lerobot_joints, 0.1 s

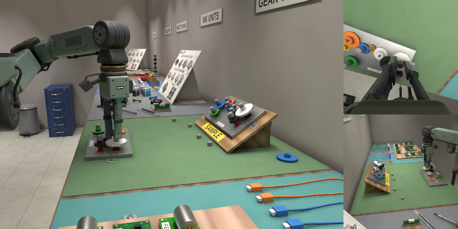R joints -93 103 65 139 62 96 110, 489 91 887, -1 -1 -100, 34 -94 1, 19. Torso joints 567. Base. Camera 484 -638 1102, 21 95 -23, 98 -21 0
{"j1.pos": -92.8, "j2.pos": 102.6, "j3.pos": 65.0, "j4.pos": 139.2, "j5.pos": 62.1, "j6.pos": 95.9, "j7.pos": 109.7, "grip.pos": 16, "t1.pos": 567.5, "forward.pos": 0.0, "left.pos": 0.0, "turn_left.pos": 0.0}

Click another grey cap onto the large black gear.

{"j1.pos": -91.7, "j2.pos": 103.8, "j3.pos": 63.1, "j4.pos": 136.7, "j5.pos": 60.1, "j6.pos": 97.2, "j7.pos": 110.1, "grip.pos": 20, "t1.pos": 567.4, "forward.pos": 0.0, "left.pos": 0.0, "turn_left.pos": 0.0}
